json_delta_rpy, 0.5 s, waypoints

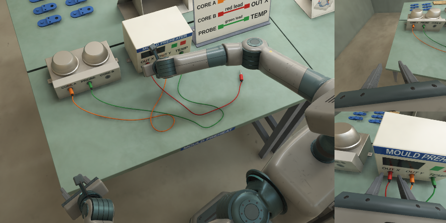R 810 -3 62, 64 -16 -75, -25 -97 0, 50. L 497 545 163, 71 6 -70, 9 -100 0, 60. Base. Camera 36 545 1270, 39 -33 -86, -61 -79 3

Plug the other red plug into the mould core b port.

{"right": {"position": {"x": -89.9, "y": -54.6, "z": 36.0}, "rotation": {"roll": -0.3, "pitch": -0.4, "yaw": -8.1}}, "left": {"position": {"x": -0.6, "y": 0.0, "z": 0.3}}, "base": {"forward": 0.1, "left": 0.0, "turn_left": 0.0}}
